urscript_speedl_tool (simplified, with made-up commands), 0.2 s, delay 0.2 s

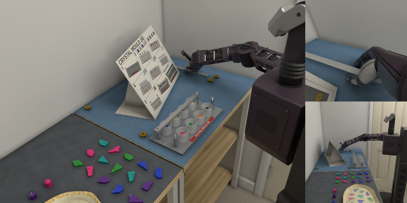R 148 747 1379, -49 79 36, 60 0 80, 17, tips 13 18 104, 13 60 105, 5 37 63, -8 34 55, -18 33 50. Base. Camera 759, -3 57 82, 100 6 0

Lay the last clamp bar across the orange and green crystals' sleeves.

speedl(in_tool([-0.008, 0.005, 0.007, 0.00, 0.00, 0.00]), a=5)
rq_move(199)
set_thumb([0.000, 0.000, 0.000])
set_index([0.000, 0.000, 0.000])
set_middle([0.000, 0.000, 0.000])
set_ring([0.000, 0.000, 0.000])
set_little([0.000, 0.000, 0.000])
set_base([0.000, 0.000, 0.00])
